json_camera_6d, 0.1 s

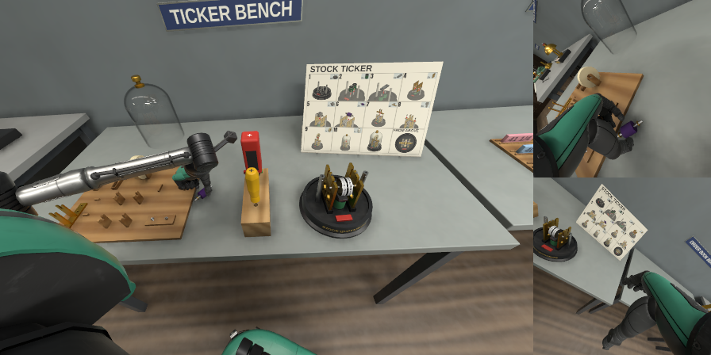R 482 41 181, 6 70 71, 6 -72 70, 96, tips 15 -12 123, 21 106 124, 4 106 125, -13 107 122, -28 104 102. L -200 35 609, 6 70 71, 81 38 -44, 22, tips 15 -21 124, 15 -72 125, 7 -44 74, -10 -40 66, -22 -39 59. Base. Head 24 38. Camera 1283, -6 -70 -71
{"right": {"position": [0.482, 0.041, 0.181], "rotation": [-0.997, 0.004, 0.083, 0.056, -0.715, 0.697], "gripper": 0.096, "thumb": [0.015, -0.012, 0.123], "index": [0.021, 0.106, 0.124], "middle": [0.004, 0.106, 0.125], "ring": [-0.013, 0.107, 0.122], "little": [-0.028, 0.104, 0.102]}, "left": {"position": [-0.200, 0.035, 0.609], "rotation": [0.578, -0.603, 0.550, 0.814, 0.379, -0.440], "gripper": 0.022, "thumb": [0.015, -0.021, 0.124], "index": [0.015, -0.072, 0.125], "middle": [0.007, -0.044, 0.074], "ring": [-0.010, -0.040, 0.066], "little": [-0.022, -0.039, 0.059]}, "base": [0.000, 0.000, 0.000], "head": [0.413, 0.668]}

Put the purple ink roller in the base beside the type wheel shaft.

{"right": {"position": [0.482, 0.041, 0.181], "rotation": [-0.997, 0.004, 0.083, 0.056, -0.715, 0.697], "gripper": 0.096, "thumb": [0.015, -0.012, 0.123], "index": [0.021, 0.106, 0.124], "middle": [0.004, 0.106, 0.125], "ring": [-0.013, 0.107, 0.122], "little": [-0.028, 0.104, 0.102]}, "left": {"position": [-0.200, 0.042, 0.616], "rotation": [0.579, -0.603, 0.549, 0.813, 0.380, -0.441], "gripper": 0.022, "thumb": [0.015, -0.022, 0.124], "index": [0.015, -0.073, 0.125], "middle": [0.007, -0.044, 0.074], "ring": [-0.010, -0.040, 0.065], "little": [-0.021, -0.040, 0.059]}, "base": [0.000, 0.000, 0.000], "head": [0.412, 0.668]}
